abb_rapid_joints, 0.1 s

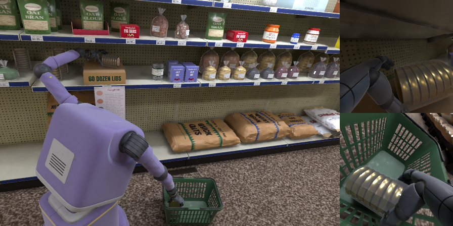R joints 60 13 -96 22 -145 30 -66, 561 -308 166, -9 24 -97, 54 -80 -24, 81, tips 17 -11 104, 26 86 107, 7 86 107. L joints 52 134 -13 99 128 -29 41, 593 506 1070, 64 -31 -71, -73 -55 -42, 83, tips 17 25 96, 26 -106 98, 7 -106 98. Torso joints 26. Camera -426 -884 1539, 72 51 -47, 62 -78 9
T_ROB_R: MoveAbsJ [59.5,12.9,-95.9,21.8,-144.5,29.7,-65.7], vmax, fine, tool0;
T_ROB_R: g_MoveTo 81.1;
T_ROB_R: Set_thumb [16.9,-10.9,103.9];
T_ROB_R: Set_index [26.3,85.8,106.6];
T_ROB_R: Set_middle [7.2,85.9,106.6];
T_ROB_L: MoveAbsJ [52.5,134.1,-13.1,98.5,127.7,-28.6,41.4], vmax, fine, tool0;
T_ROB_L: g_MoveTo 82.6;
T_ROB_L: Set_thumb [16.7,24.6,96.0];
T_ROB_L: Set_index [26.3,-105.6,97.8];
T_ROB_L: Set_middle [7.2,-105.6,97.8];
Set_torso [25.8];

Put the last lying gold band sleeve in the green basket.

T_ROB_R: MoveAbsJ [59.5,12.7,-95.9,21.7,-144.5,30.1,-65.7], vmax, fine, tool0;
T_ROB_R: g_MoveTo 65.9;
T_ROB_R: Set_thumb [15.4,16.1,105.9];
T_ROB_R: Set_index [26.3,52.9,102.6];
T_ROB_R: Set_middle [7.2,65.9,106.6];
T_ROB_L: MoveAbsJ [53.1,134.7,-13.6,99.7,127.6,-28.1,42.1], vmax, fine, tool0;
T_ROB_L: Set_thumb [16.9,25.0,95.3];
T_ROB_L: Set_index [26.3,-106.0,97.9];
T_ROB_L: Set_middle [7.2,-105.8,98.0];
